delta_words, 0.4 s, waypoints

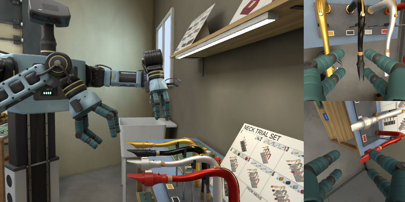R -126 141 617, 53 85 2, 84 -53 -15, 46, tips 19 -31 131, 19 31 131, -19 31 131, -19 -31 131. L 40 111 847, 16 96 -23, 7 -24 -97, 31, tips 19 23 130, 19 -24 131, -19 -23 131, -19 23 131. Base. Camera 427, 0 7 100, 100 -1 0

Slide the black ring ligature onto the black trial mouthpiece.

R right 44 up 20 near 18 tipnear 29 ccw 30 open 1t500500500i500501500m500500500r500500500 L away 1 tipaway 0 open 1t500500500i500500500r500500500 B500500500
